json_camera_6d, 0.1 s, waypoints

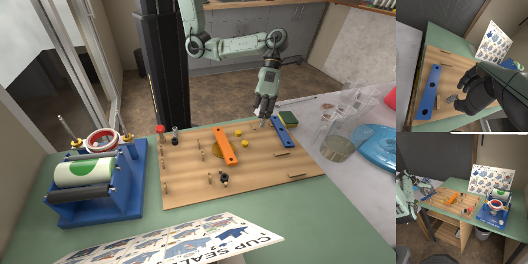R 272 -84 750, 1 72 69, -35 65 -67, 30, tips 20 32 149, 31 81 150, 8 81 150, -14 48 80. Camera 1328, -1 -72 -69
{"arm": {"position": [0.272, -0.084, 0.750], "rotation": [0.936, 0.235, -0.261, -0.351, 0.650, -0.674], "gripper": 0.030, "thumb": [0.020, 0.032, 0.149], "index": [0.031, 0.081, 0.150], "middle": [0.008, 0.081, 0.150], "ring": [-0.014, 0.048, 0.080]}}

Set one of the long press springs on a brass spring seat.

{"arm": {"position": [0.272, -0.058, 0.770], "rotation": [0.936, 0.235, -0.261, -0.351, 0.650, -0.674], "gripper": 0.028, "thumb": [0.020, 0.034, 0.149], "index": [0.031, 0.081, 0.150], "middle": [0.008, 0.081, 0.150], "ring": [-0.014, 0.048, 0.080]}}
